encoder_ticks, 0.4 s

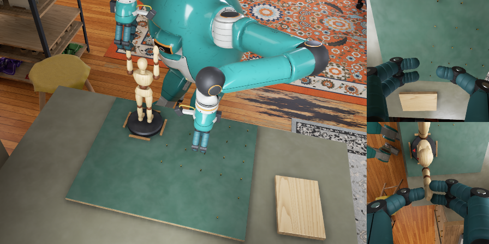R joints 152 32 -81 80 124 -95 53, 406 96 357, 6 2 -100, 86 51 6, 6, tips 0 -12 130, 12 10 130, -12 11 131. L joints 122 109 -89 114 -74 90 -119, 417 416 195, 0 0 -100, -86 -52 0, 24, tips 0 21 129, 12 -20 131, -12 -20 131. Torso joints 390. Base. Camera 940 777 990, -51 -42 -75, -68 73 5
3783,2410,1124,2962,3460,971,2646,6,0,-12,130,12,10,130,-12,11,131,3432,3290,1036,3340,1211,3067,696,24,0,21,129,12,-20,131,-12,-20,131,390,0,0,2048

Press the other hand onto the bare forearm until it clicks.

3778,2411,1123,2971,3456,978,2650,0,0,-9,129,12,7,129,-12,6,128,3432,3290,1036,3340,1211,3067,696,23,0,21,129,12,-20,131,-12,-20,131,390,0,0,2048
